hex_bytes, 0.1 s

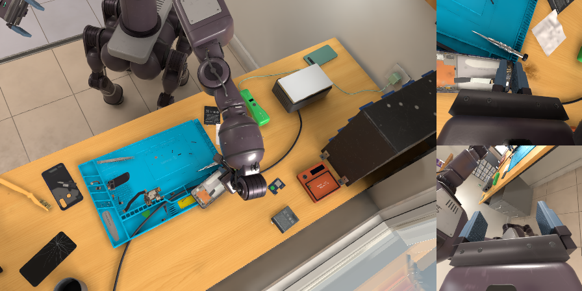R -523 939 887, 85 15 -50, -48 62 -62, 94. L 166 1029 405, -30 76 57, 74 -18 64, 13. Camera 1077, 12 89 43, 99 -13 0

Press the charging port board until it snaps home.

8008008018008008000007FF802800800800800E1F
